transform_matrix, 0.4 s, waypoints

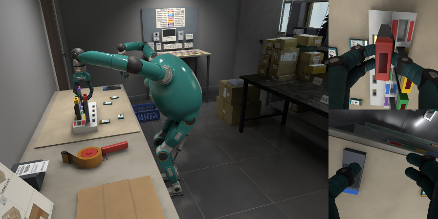R 362 -299 140, 1 0 -100, -49 87 0, 66, tips 0 -42 145, 12 41 146, -12 40 146. L 518 436 209, 0 0 -100, 98 20 0, 14, tips 0 16 145, 12 -15 147, -12 -15 146. Base. Camera 159 1725 637, -6 -92 -38, -100 8 -3
right matrix: -0.872 -0.489 0.012 0.362 -0.489 0.872 0.004 -0.299 -0.012 -0.002 -1.000 0.140; gripper: 0.066; thumb: 0.000 -0.042 0.145; index: 0.012 0.041 0.146; middle: -0.012 0.040 0.146
left matrix: -0.195 0.981 0.004 0.518 0.981 0.195 0.005 0.436 0.004 0.004 -1.000 0.209; gripper: 0.014; thumb: 0.000 0.016 0.145; index: 0.012 -0.015 0.147; middle: -0.012 -0.015 0.146
base: 0.000 0.000 0.000

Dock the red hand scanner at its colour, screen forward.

right matrix: -0.872 -0.489 0.011 0.362 -0.489 0.872 0.004 -0.299 -0.012 -0.002 -1.000 0.140; gripper: 0.067; index: 0.012 0.041 0.147; middle: -0.012 0.041 0.146
left matrix: -0.195 0.981 -0.004 0.533 0.981 0.195 0.004 0.441 0.005 -0.004 -1.000 0.208; gripper: 0.001; thumb: 0.000 -0.013 0.128; index: 0.012 0.010 0.135; middle: -0.012 0.009 0.134
base: 0.000 0.000 0.001
